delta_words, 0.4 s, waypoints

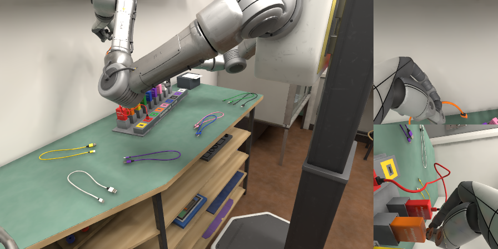R -297 428 1048, -73 67 9, -25 -14 -96, 0, tips 17 41 134, 18 56 136, 7 49 68, -11 46 60. L -308 161 1057, 27 82 51, 89 -1 -45, 0, tips 19 -46 123, 20 -57 124, 7 -48 68, -11 -47 60. Base. Camera 1373, -2 48 88, 100 4 0

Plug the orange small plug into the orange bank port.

R down 11 away 1 tipnear 1 ccw 1t504535482i508461476m500499500r500500500 L right 0t505469480i507529477m500501500r500501500 B500500500
